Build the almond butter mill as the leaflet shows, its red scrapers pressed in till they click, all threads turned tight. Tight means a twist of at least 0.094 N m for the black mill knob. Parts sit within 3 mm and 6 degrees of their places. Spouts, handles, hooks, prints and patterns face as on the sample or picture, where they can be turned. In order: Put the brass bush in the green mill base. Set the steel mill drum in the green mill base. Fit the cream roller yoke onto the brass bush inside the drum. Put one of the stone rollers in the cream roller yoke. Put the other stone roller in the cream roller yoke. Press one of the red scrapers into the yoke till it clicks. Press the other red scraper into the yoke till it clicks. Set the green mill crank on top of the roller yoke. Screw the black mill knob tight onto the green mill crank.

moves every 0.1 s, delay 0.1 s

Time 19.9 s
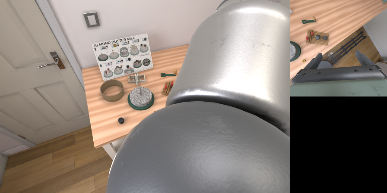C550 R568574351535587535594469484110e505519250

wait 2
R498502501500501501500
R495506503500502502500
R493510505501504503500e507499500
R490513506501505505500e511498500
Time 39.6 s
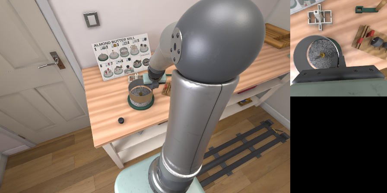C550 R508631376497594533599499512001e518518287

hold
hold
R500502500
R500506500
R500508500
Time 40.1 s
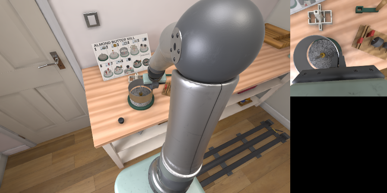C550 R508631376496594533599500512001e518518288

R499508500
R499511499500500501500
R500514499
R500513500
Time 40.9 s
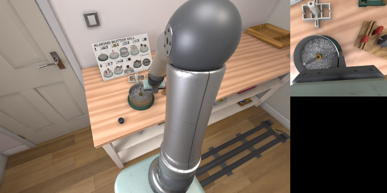C550 R508641376496594533599500512001e517519295

hold
R500500500500500500520
hold
hold
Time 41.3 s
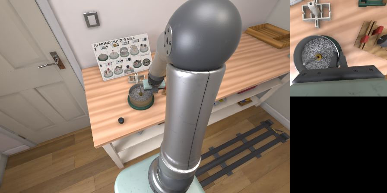C550 R508641376496594533599500512021e517519295

hold
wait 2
R500492497
R500482495
R497471500
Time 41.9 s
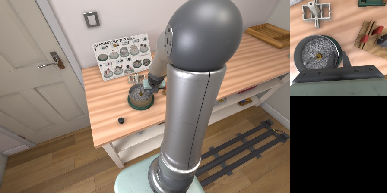C550 R508638375496594533599500512021e518518291

R492467510
R484475523500501500500
R478488535501501500530
R475498541
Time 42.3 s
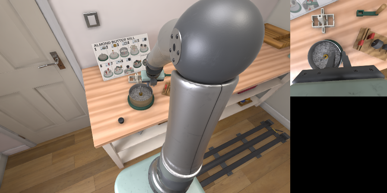C550 R505627380496594533599500511021e517518289

R475502541500501500500
R475506541501501500500
R475509540
R476511538501501500500
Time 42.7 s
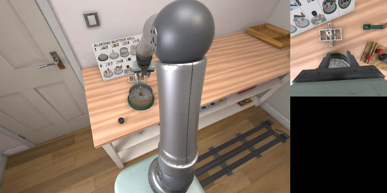C550 R494627398497594534600500510051e511523304

R479513535
R485514525
R492513514
R496508505
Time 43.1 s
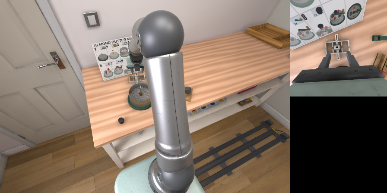C550 R485633413497594534600500509051e505531317

R499503501
hold
hold
hold
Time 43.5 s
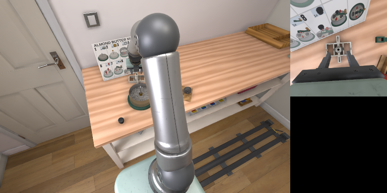C550 R484635414497594535600500509051e504532319

R500507503
R499515506
R499521508
R499521508
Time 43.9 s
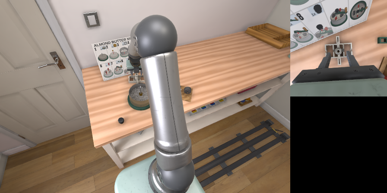C550 R484641416497594534600500509051e503535323

R500519507
R500516506
R500509503
hold
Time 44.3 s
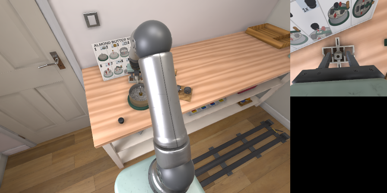C550 R483648419497594534600500509051e502538327

hold
R500500500501500500460
R500500500500500500460
R500499500500500500460
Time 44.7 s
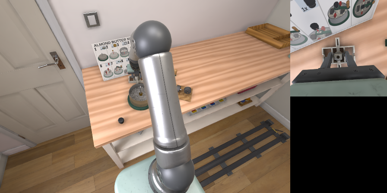C550 R483648419497594535600500509027e502538328

R500500500500500500490
R500500500500500500490
R500499500500500500490
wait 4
R500500500
hold
hold
hold
R500488500
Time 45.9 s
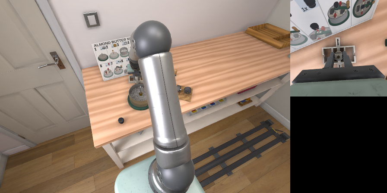C550 R483648419497594535600500509027e502538328

R500476499500499500500
R500462496500496500500
R501454492500494500500
R503452483500492500500
